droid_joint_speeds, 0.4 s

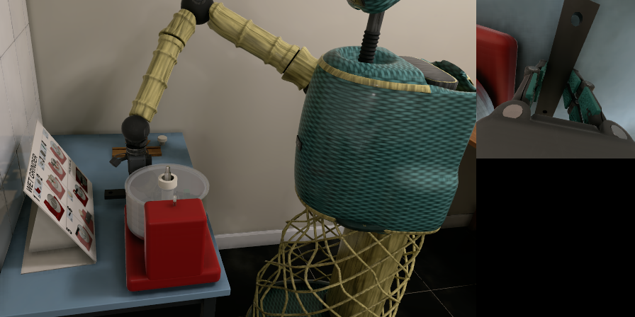R joints 118 21 36 106 -69 -44 -125, 705 -95 52, 0 0 -100, 14 -99 0, 40. Torso joints 609. Base. Camera 563 1140 861, -14 -87 -47, -99 10 9

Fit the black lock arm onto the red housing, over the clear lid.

[0.31, 0.12, 0.14, 0.07, 0.25, -0.30, -0.15, 0.74, -0.003, 0.000, 0.000, 0.000]
